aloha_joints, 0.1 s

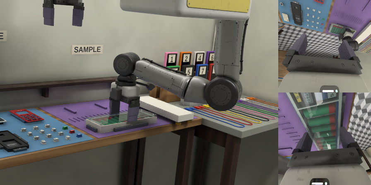R joints -8 4 -20 112 1 -103 115, 319 -138 36, 0 0 -100, -100 8 0, 83. L joints 75 26 -79 116 79 -99 88, 420 51 333, 0 0 -100, 0 -100 0, 94. Torso joints 488. Base. Camera -563 778 405, 65 -73 -22, -73 -68 9
[1.306, 0.457, -1.383, 2.033, 1.387, -1.736, 1.538, 1.00, -0.145, 0.069, -0.346, 1.951, 0.013, -1.793, 2.006, 0.88, 0.488, 0.000, 0.000, 0.000]

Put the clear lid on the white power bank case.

[1.306, 0.457, -1.383, 2.033, 1.387, -1.736, 1.538, 1.00, -0.146, 0.069, -0.346, 1.951, 0.012, -1.793, 2.006, 1.00, 0.488, 0.000, 0.000, 0.000]
